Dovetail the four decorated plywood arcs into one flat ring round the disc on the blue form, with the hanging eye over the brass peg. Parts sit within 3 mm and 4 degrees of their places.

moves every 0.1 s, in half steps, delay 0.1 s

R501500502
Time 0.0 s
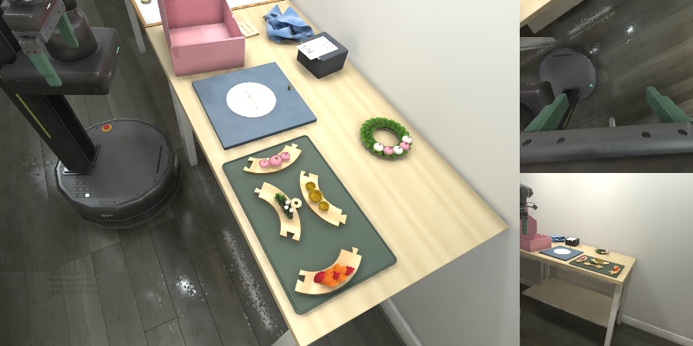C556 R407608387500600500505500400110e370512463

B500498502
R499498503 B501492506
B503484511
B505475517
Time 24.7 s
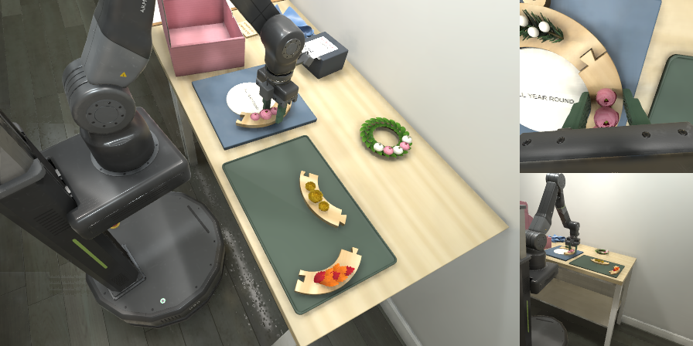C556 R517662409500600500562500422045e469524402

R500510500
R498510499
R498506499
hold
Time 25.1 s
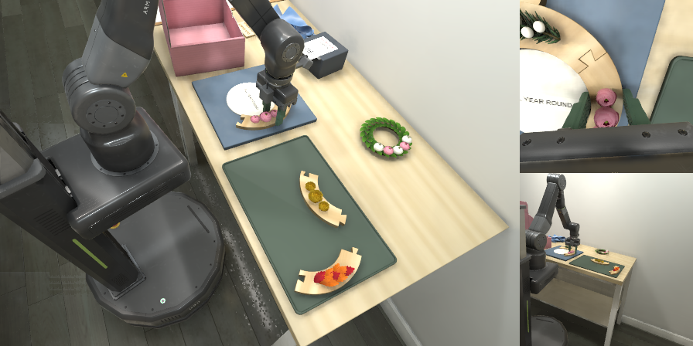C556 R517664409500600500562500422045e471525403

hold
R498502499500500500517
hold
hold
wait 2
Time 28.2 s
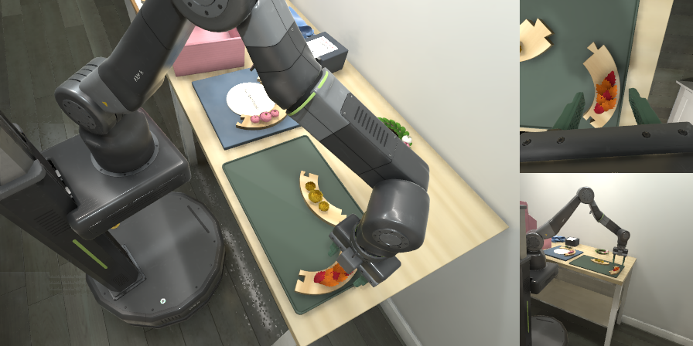C556 R550655301500600501559501419062e490540346

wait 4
R499500502
hold
hold
hold
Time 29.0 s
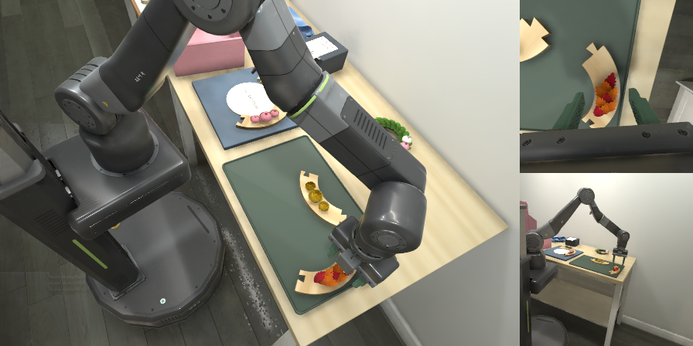C556 R550656301500600500559500419062e491541346

R497510501
R497522501
R498532499
R498534499
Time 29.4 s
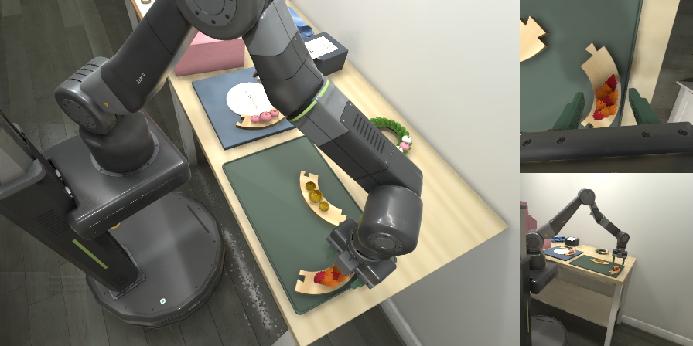C556 R550660301500600500559500419062e492542345

R498528499
R497520501
R497510501
hold
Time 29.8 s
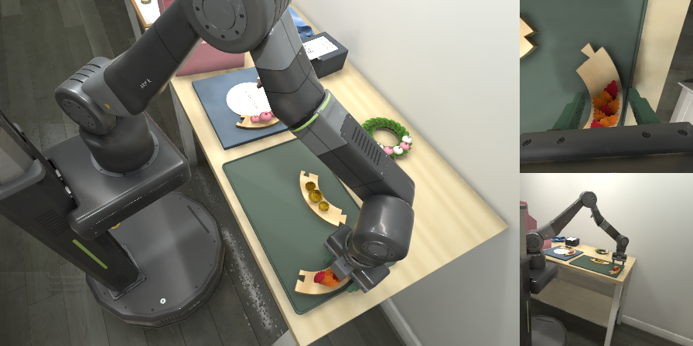C556 R550666301500600500559500419062e495546344

hold
R497498501500500500460
R498498499500500500460
R500498500500500500460
hold
R499498502500500500460
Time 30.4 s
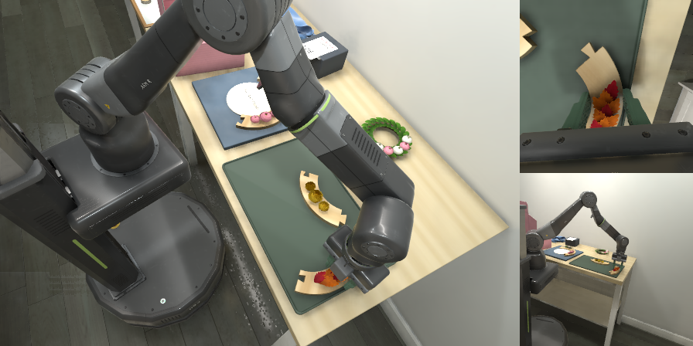C556 R550666301500600500559500419045e495546344

R497498501500500500490
R497496501500500500490
R497478501500500500490
R497454503
R494424513498498499500
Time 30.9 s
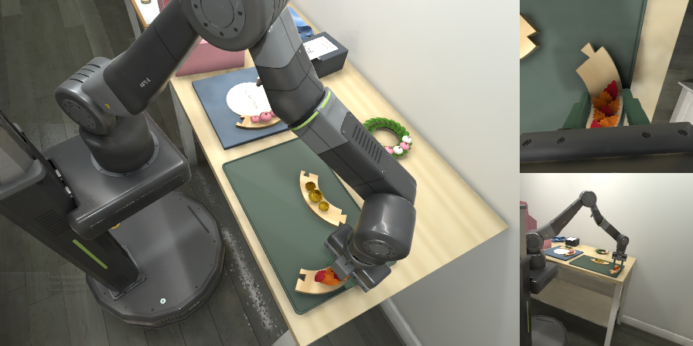C556 R550663301500600500559500419045e494545344

R488406530500494500500
R475412563500482500500
R463432593500466500500
R457456604500448500500
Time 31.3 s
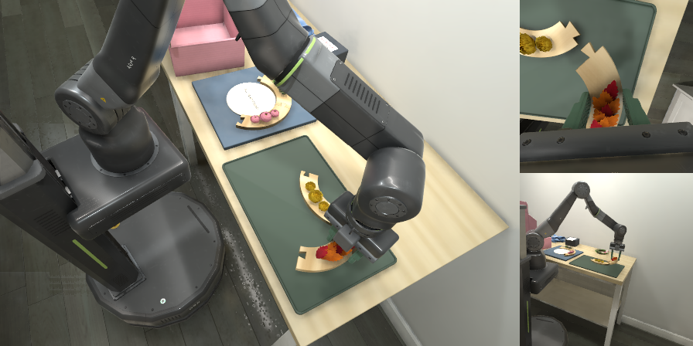C556 R546645311500600500567499426045e485534351

R458474602502436501500
R462488597501432503500
R464494591499432502500
R465498587500432500500
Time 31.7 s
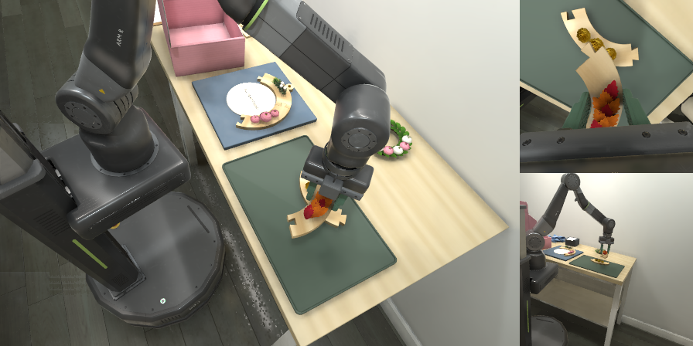C556 R538640332500600499594500465045e473524364

R465498587502430501500
R463498587502430501500
R465498587500432500500
R465498587500432500500
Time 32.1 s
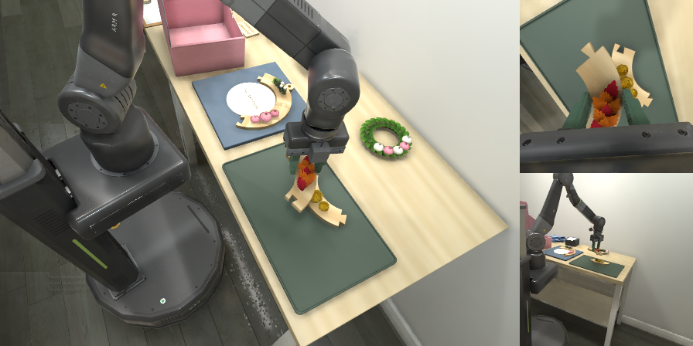C556 R530640351500600499599500517045e466520373

R465500587502432501500
R463498587502432501500
R463498587502432501500
R465498587502430501500
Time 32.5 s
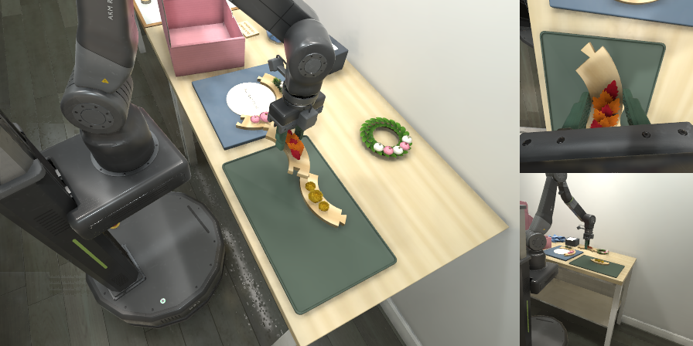C556 R521640373500600499572501569045e456516381

R465500587500430500500
R465500587500432500500
R465498587502432501500
R465498587502432501500
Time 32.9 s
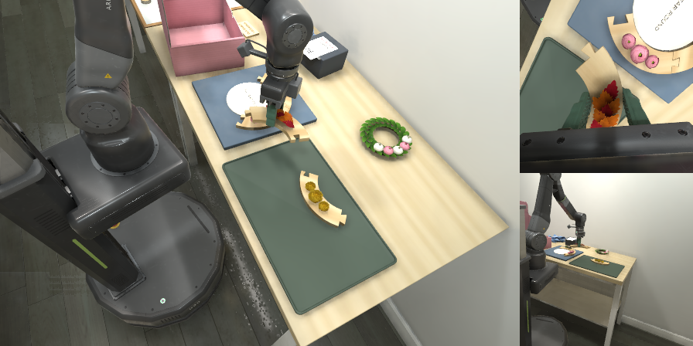C556 R515640390500600499533501594045e452515386

R465500587502432501500
R467500588502432501500
R466502590502432501500
R461508601502434501500
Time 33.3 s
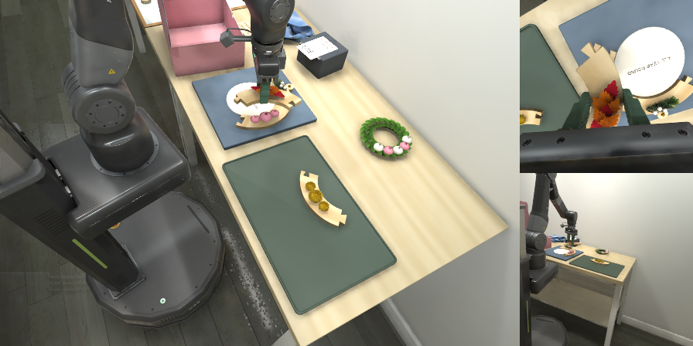C556 R507640411500600499475501597045e446514392

R456516608502440501500
R460532603502456501500
R467544588502474501500
R479544556502490501500
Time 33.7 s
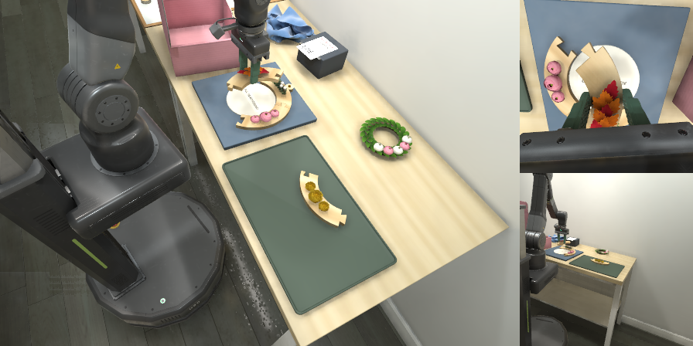C556 R499645431500600499445501583045e446516400

R490534524502498501500
R498518506
R500506500
hold
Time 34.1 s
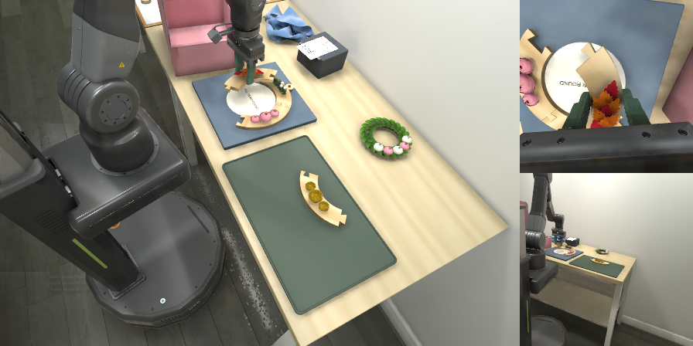C556 R497652436500600500442500582045e450519408

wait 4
R499498497
hold
hold
hold
R492500510
R482502523
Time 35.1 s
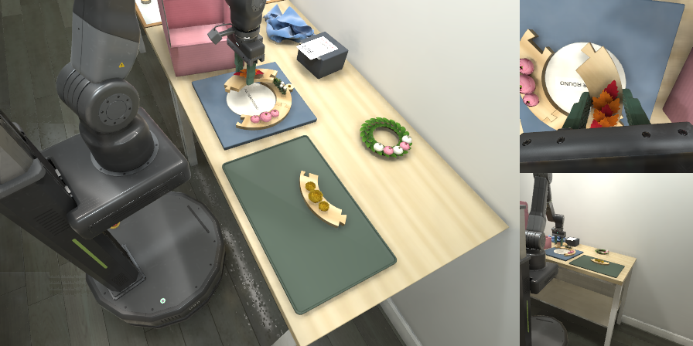C556 R496652437500600500443500582045e449519408

R473506537
R466512546
R469522542500502500500
R477530532
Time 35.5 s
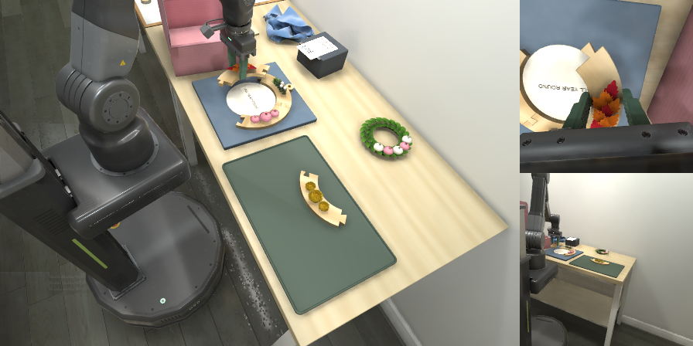C556 R491654445500600499443500582045e448520412

R486528516
R494522504
hold
R501502498
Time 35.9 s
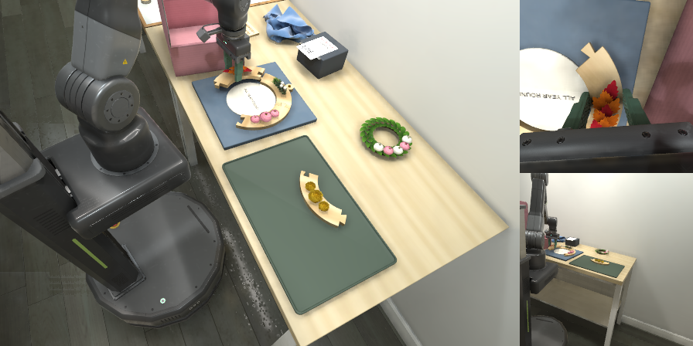C556 R488660448500600499443500582045e449522419

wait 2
R498500499
R498502499
R499504497
R501508498
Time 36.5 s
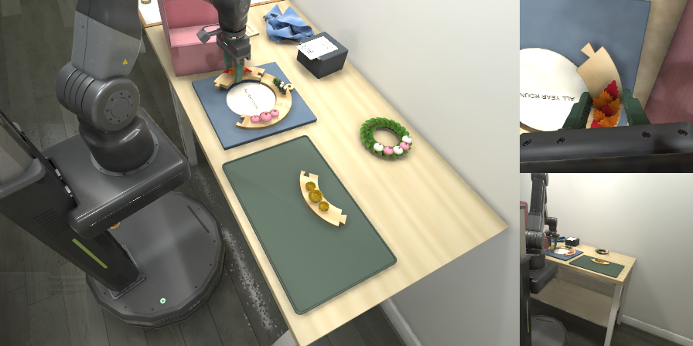C556 R488660448500600500443500582045e450523419

R501510498
R499512497
R499512497
R498510499
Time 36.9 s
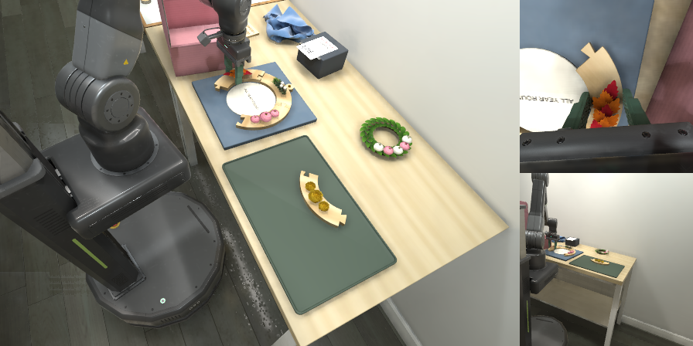C556 R488663448500600500443500582045e451524421

hold
hold
R498504499500500500518
hold
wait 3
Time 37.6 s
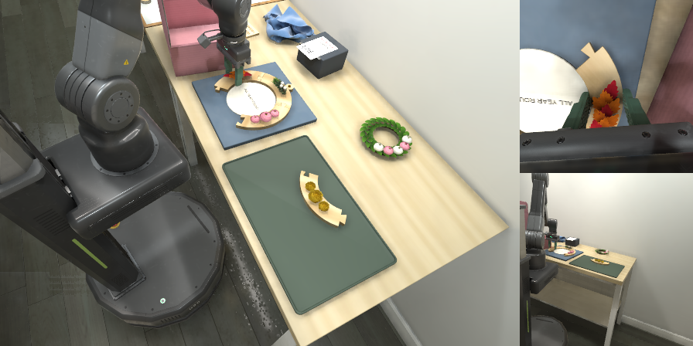C556 R488664448500600500443500582045e451524422

hold
R499488497
R499470497
R503446492
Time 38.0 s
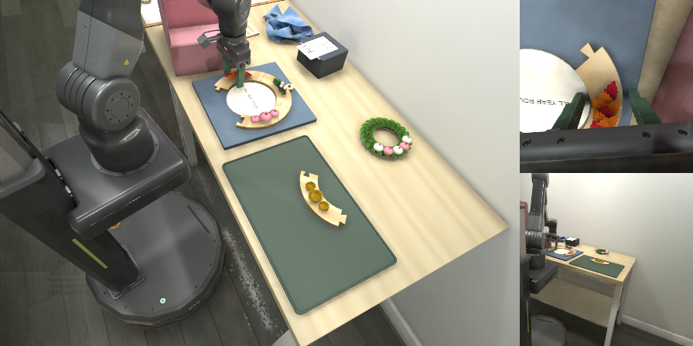C556 R488662448500600499443500582063e450523420

R508422482500502500500
R520416458500508500500
R536428430500520500500
R548448406500534500500
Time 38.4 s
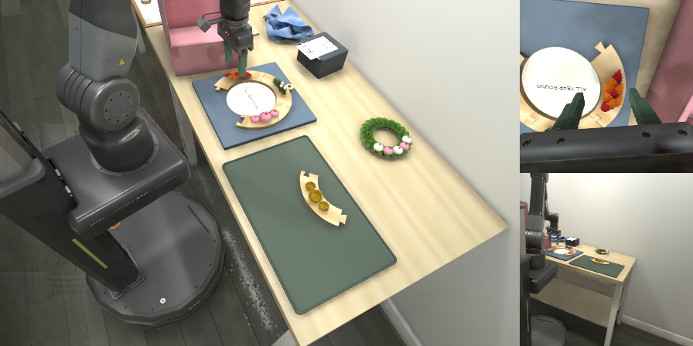C556 R490648444500600500445500584063e445518408

R553466395500546500500
R555482392500556500500
R555492390498560499500
R555498390498562499500
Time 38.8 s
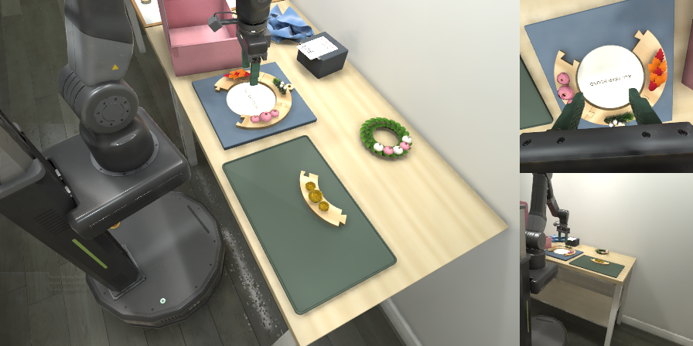C556 R503640419500600501481499598063e445514393

R557500390498562499500
R558500388498562499500
R558500388498562499500
R556500388498560499500
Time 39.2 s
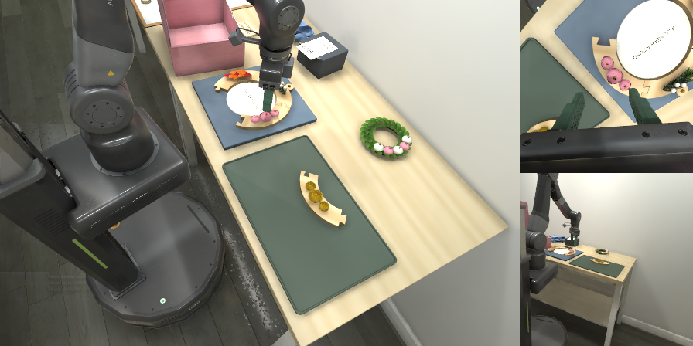C556 R514640399500600501522499598063e450515389

R555502390496560499500
R557504390496562499500
R557508390498562499500
R555516390498558499500
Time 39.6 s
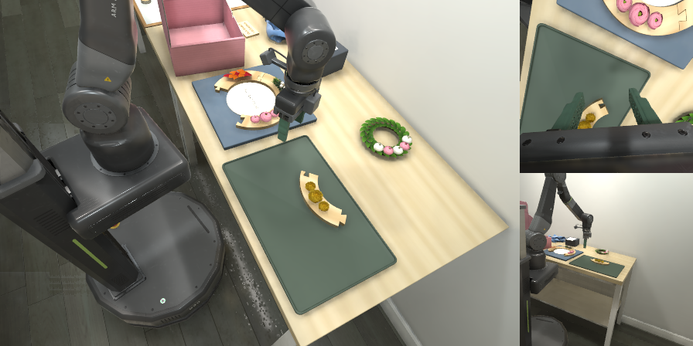C556 R527640375500600500563500578063e460517382

R555528392498552499500
R548544406498540499500
R537558426498524499500
R524560453498512499500
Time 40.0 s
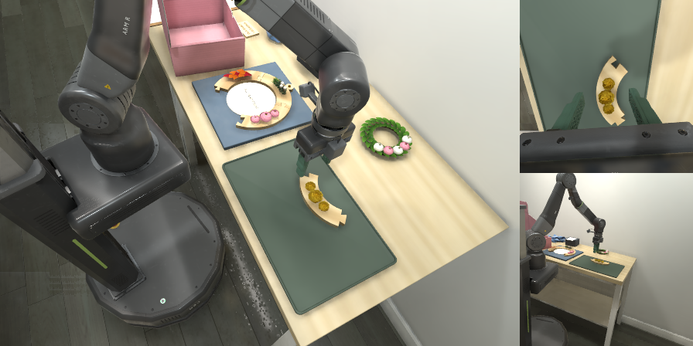C556 R538646352500600501587500549063e474524373

R511548478
R502530494
R498512499
hold
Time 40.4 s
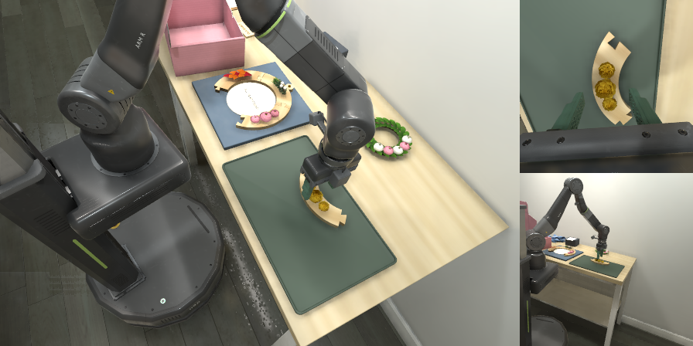C556 R542656345500600500590500544063e483529369

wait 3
R497498501
hold
hold
R497510501
R497524501
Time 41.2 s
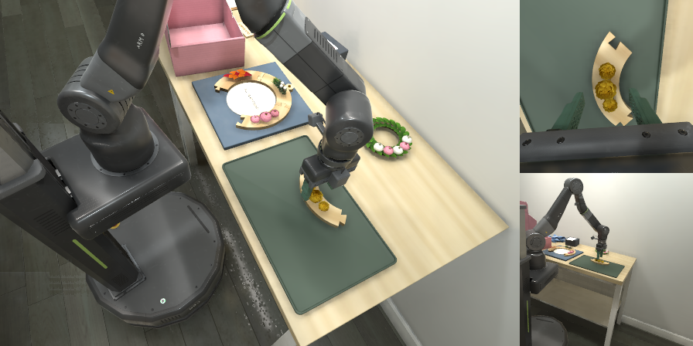C556 R542656345500600500590500544063e483530369

R497532501
R498534499
R498530499
R496522501
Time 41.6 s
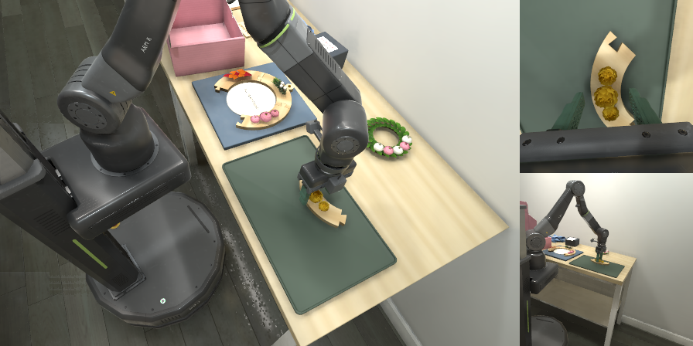C556 R542663345500600500590500544063e487533369

R497510501
hold
hold
hold
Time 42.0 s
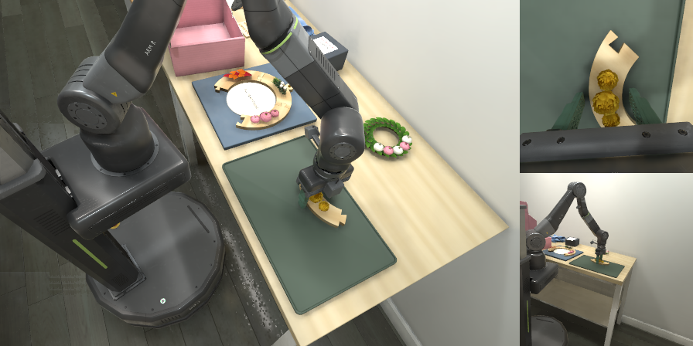C556 R541666345500600500590500544063e489534369

R498498499500500500460
R498498499500500500460
R497498501500500500460
R497498501500500500460
R497498501500500500490
R497498501500500500490
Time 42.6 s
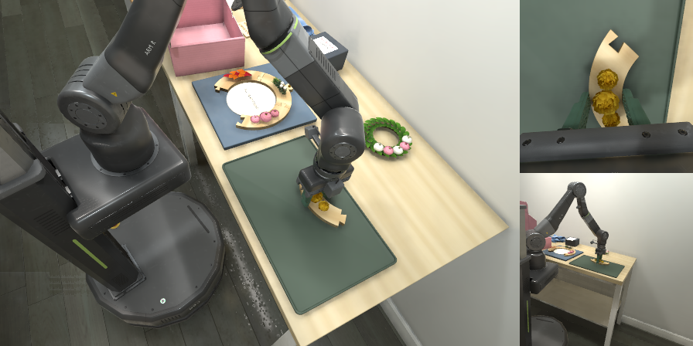C556 R541666345500600500590500544045e489534369

R497490501501500498490
R498472499
R495446503
R489422507
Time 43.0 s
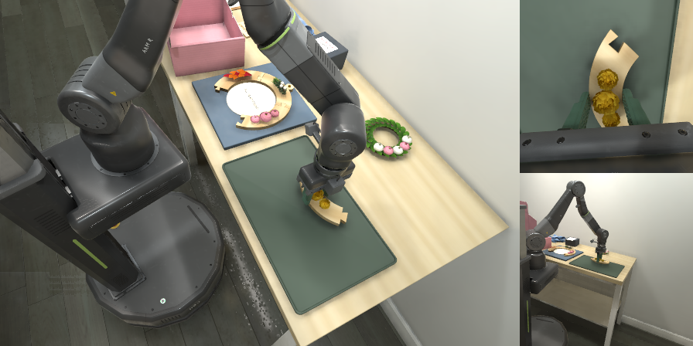C556 R541662345500600500590500544045e487533369

R472412522
R446418543
R426436560499502502500
R414456571
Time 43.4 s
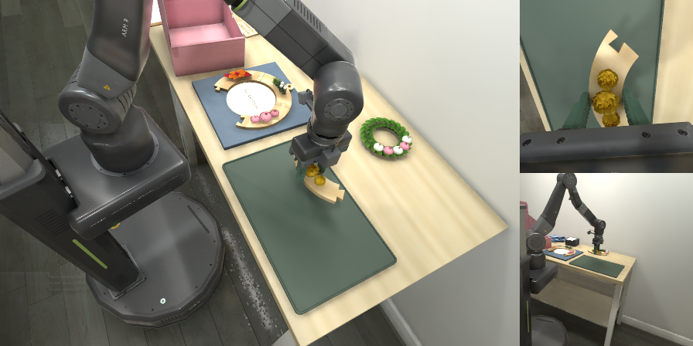C556 R533644352501600500590499544045e472523373

R408472575
R405484576502502501500
R405492576
R405494576
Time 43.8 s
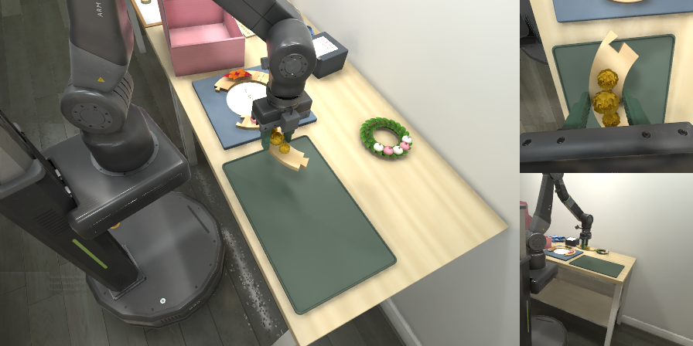C556 R513639368500600500590500543045e452515379

R405496576500502500500
R405496578
R405496578
R407498577
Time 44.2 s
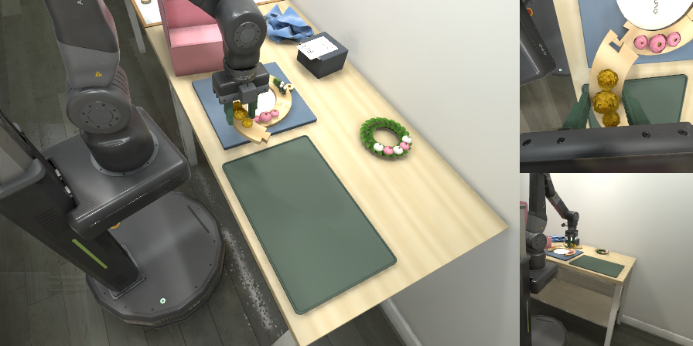C556 R493638385501600499591500542045e433511380

R413498572
R422498565
R437498551503502503500
R457498534
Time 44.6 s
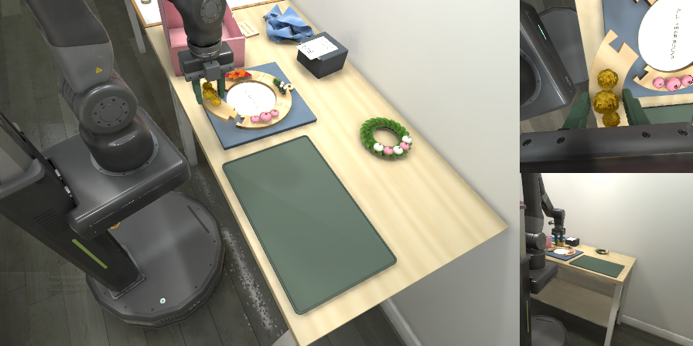C556 R475637399501600499591500542045e419511374

R479498520
R492500510500500500500
hold
hold
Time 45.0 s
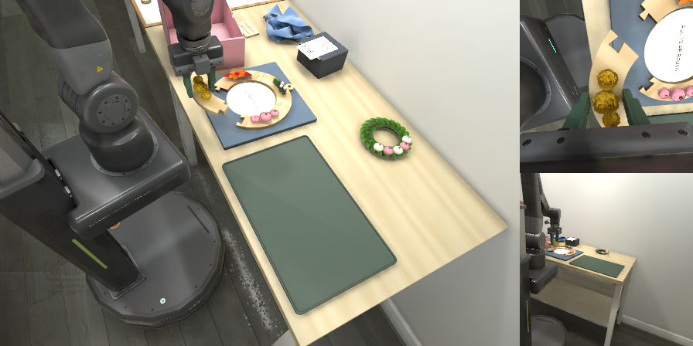C556 R470637403500600500591500541045e416511371

R500500500
hold
hold
R502500501
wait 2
R500500500
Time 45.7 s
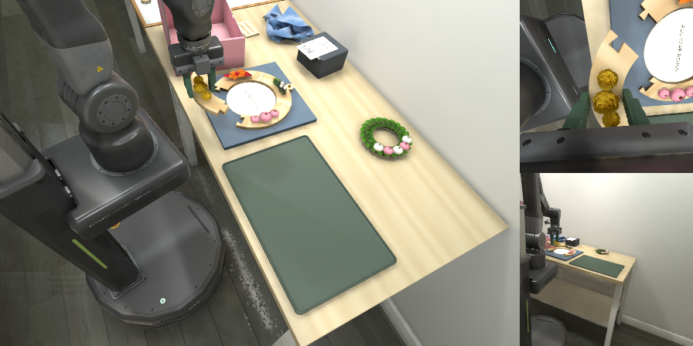C556 R470637403500600500591500541045e417511371

hold
R502502501
R506510508
R512520521
R520532534
R526542542
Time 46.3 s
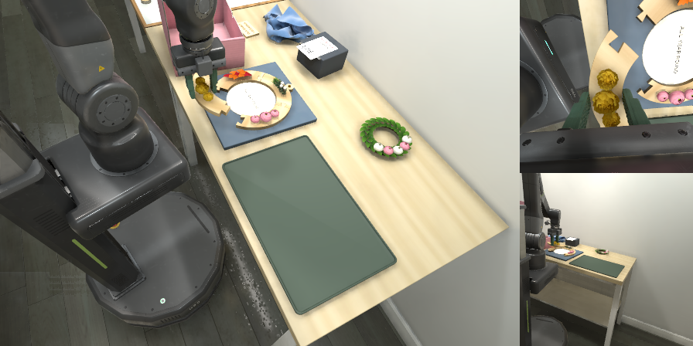C556 R472640405500600500591500541045e420510375

R529550547500498500500
R529554547
R524554537
R517550525
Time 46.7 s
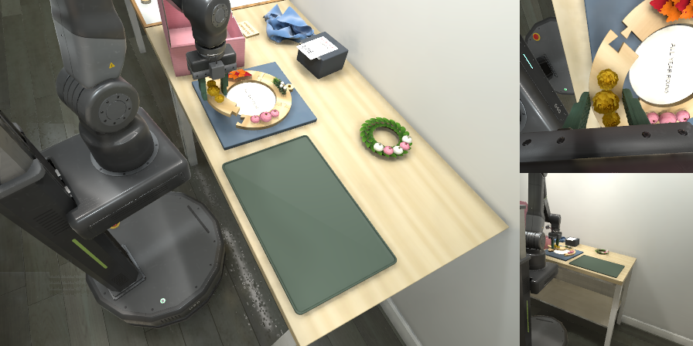C556 R478651415500600499591501542045e436512393

R507538511
R501526503
R498512499
hold
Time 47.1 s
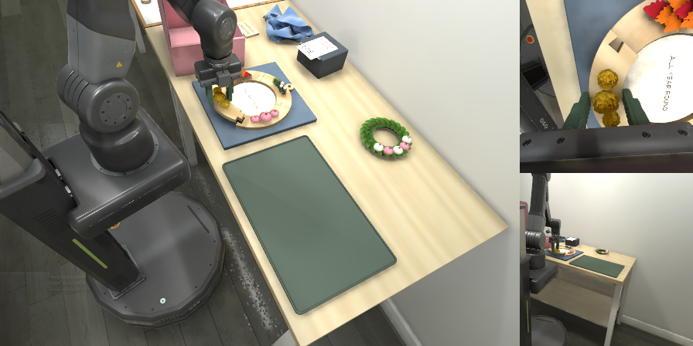C556 R480660419500600500591500542045e445516404

hold
hold
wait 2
R501502498
R501506498
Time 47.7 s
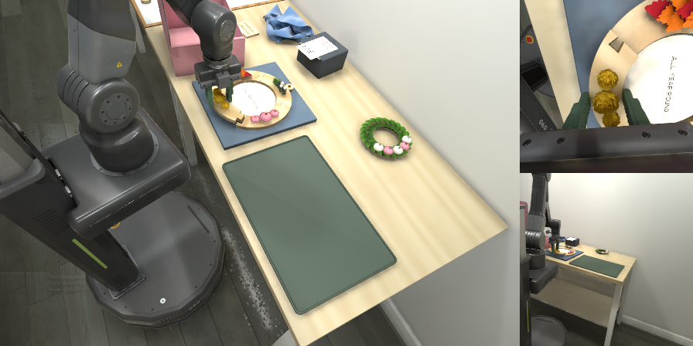C556 R480660418500600500591500542045e446517404

R498508499
R498510499
R500512500
R500512500
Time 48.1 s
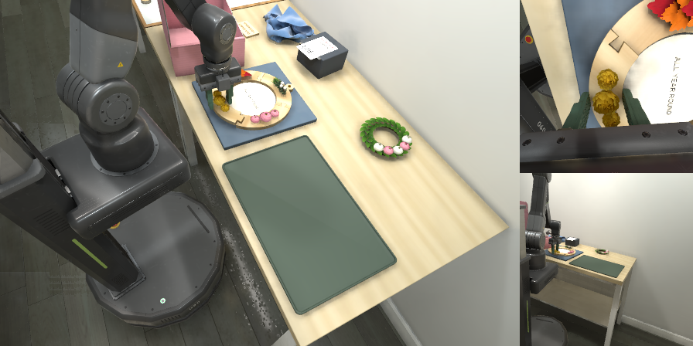C556 R480662418500600500591500542045e447517406

R500510500
hold
hold
R498504499502500501518
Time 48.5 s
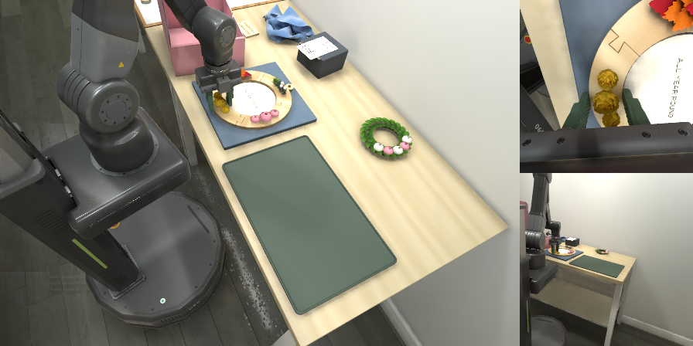C556 R480664418500600500591500542045e449518408

hold
hold
hold
R500500500
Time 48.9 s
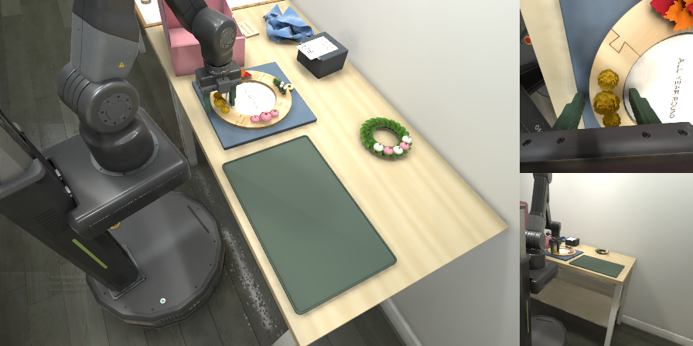C556 R480664418500600500591500542063e449519408

hold
R500496500
R501478498
R503456499
R508426501
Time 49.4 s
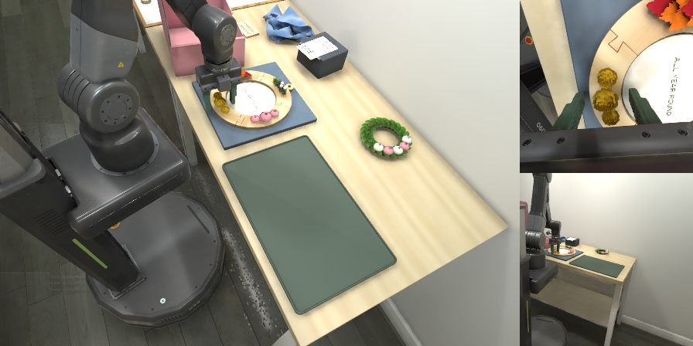C556 R480661418500600500591500542063e448518406

R522404503
R550398508
R576404512
R587418516498500499500
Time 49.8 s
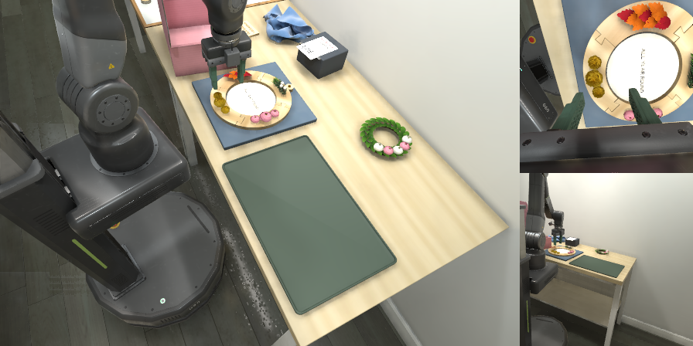C556 R488641420500600501591500542063e436512391

R584432515
R561452512
R538470506
R518486504
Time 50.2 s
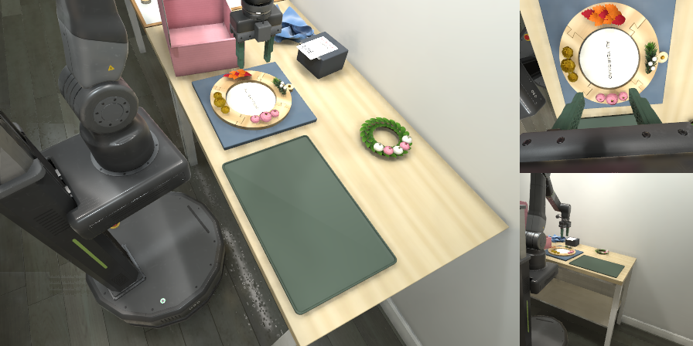C556 R503628423500600500591500542063e437512390

hold
hold
hold
hold
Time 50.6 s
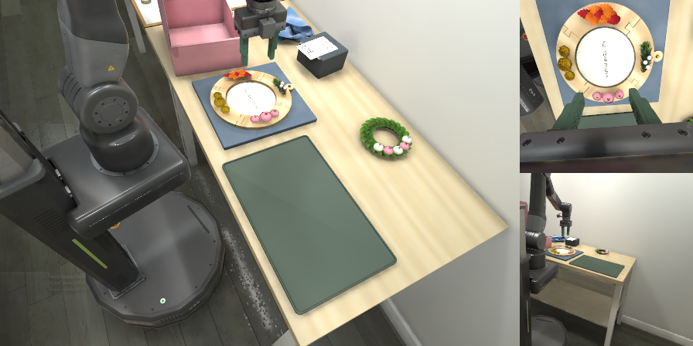C556 R505627423500600500591500542063e438512390

hold
hold
hold
hold
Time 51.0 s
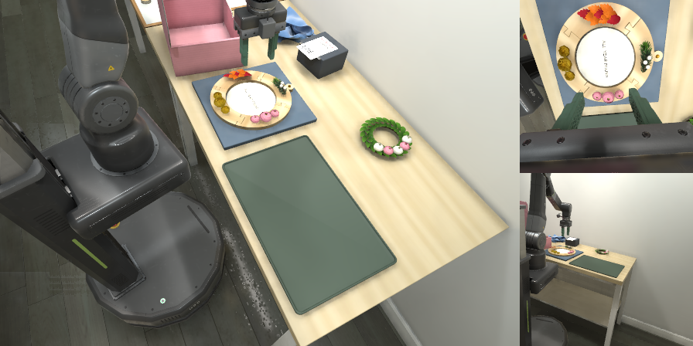C556 R505627423500600500591500542063e438512390

hold
hold
hold
hold
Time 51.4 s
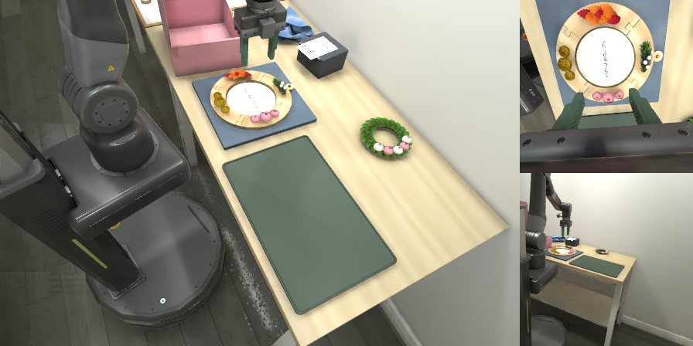C556 R505627423500600500591500542063e438512390

done
